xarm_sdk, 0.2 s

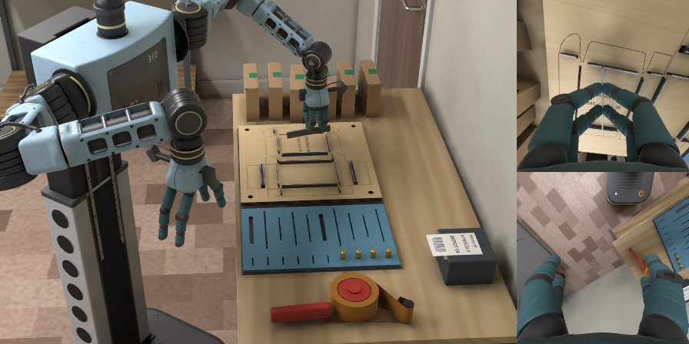R 437 -254 1169, 0 0 -100, 0 100 0, 112, tips 19 -66 131, 19 66 131, -19 66 131, -19 -66 131. L 251 567 871, 0 0 -100, 70 -71 0, 0, tips 19 5 130, 19 -7 130, -19 -6 131, -19 6 131. Base. Camera 1151 -1137 2056, -44 69 -57, 85 53 -2
right.set_servo_cartesian([437.1, -253.8, 1168.5, 180.0, -0.1, -180.0])
right.set_gripper_position(850)
right.move_thumb(18.6, -65.8, 131.2)
right.move_index(18.6, 65.7, 131.2)
right.move_middle(-18.6, 65.7, 131.2)
right.move_ring(-18.6, -65.7, 131.2)
left.set_servo_cartesian([250.8, 566.7, 870.9, 179.9, -0.1, 44.7])
left.set_gripper_position(0)
left.move_thumb(18.6, 5.4, 130.2)
left.move_index(18.6, -6.7, 130.4)
left.move_middle(-18.6, -6.4, 130.6)
left.move_ring(-18.6, 5.7, 130.5)
base.move(0.0, 0.0, 0.0)

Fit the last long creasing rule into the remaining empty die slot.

right.set_servo_cartesian([437.2, -254.1, 1168.4, 180.0, -0.1, -180.0])
left.set_servo_cartesian([213.2, 594.3, 864.1, 179.8, 0.0, 35.2])
left.move_thumb(18.6, -10.0, 121.5)
left.move_index(18.6, 15.9, 116.9)
left.move_middle(-18.6, 17.3, 115.5)
left.move_ring(-18.6, -16.8, 116.0)
base.move(0.0, -0.1, 0.0)
